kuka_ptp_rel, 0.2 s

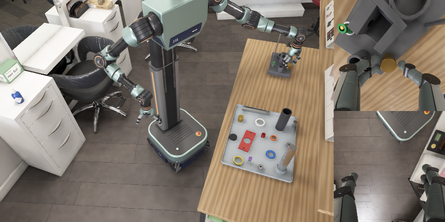R joints -49 31 119 22 -68 -34, 159 -338 816, 0 0 -100, 64 77 0, 126, tips 0 -75 146, 12 74 147, -12 74 147. L joints 27 46 43 -140 82 37, 452 649 914, 0 0 -100, 35 94 0, 35, tips 0 27 146, 12 -25 147, -12 -25 147. Torso joints 850. Base. Camera 1074 -809 2129, -53 36 -77, 62 79 -6

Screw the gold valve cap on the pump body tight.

L: PTP_REL {A1 0.05, A2 -0.02, A3 -0.06, A4 -0.04, A5 -0.01, A6 -0.02}
L: GRIP(25.2)
L: SET_thumb({thumb_x 0.0, thumb_y -5.4, thumb_z 0.0})
L: SET_index({index_x 0.0, index_y 5.1, index_z 0.1})
L: SET_middle({middle_x 0.0, middle_y 5.1, middle_z 0.1})
